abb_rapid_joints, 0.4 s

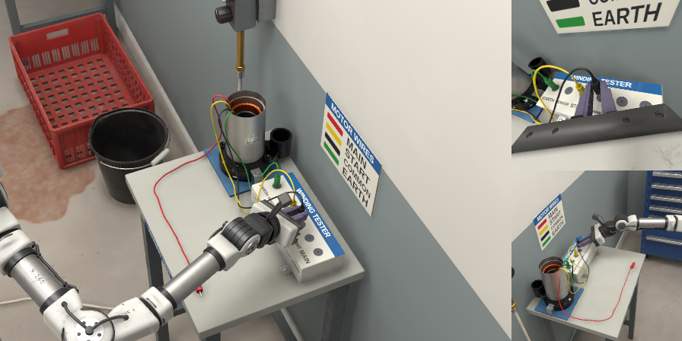R joints 62 74 -88 97 -101 31 -6, 907 5 106, 71 54 -46, 61 -79 0, 14. Torso joints 616. Camera 549 -1136 1547, 15 66 -74, 98 -19 2
MoveAbsJ [62.2,73.6,-88.3,97.2,-100.6,31.0,-6.3], vmax, fine, tool0;
g_MoveTo 14.4;
Set_torso [615.6];

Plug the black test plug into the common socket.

MoveAbsJ [62.4,72.5,-88.6,96.4,-99.7,30.2,-8.1], vmax, fine, tool0;
g_MoveTo 0.3;
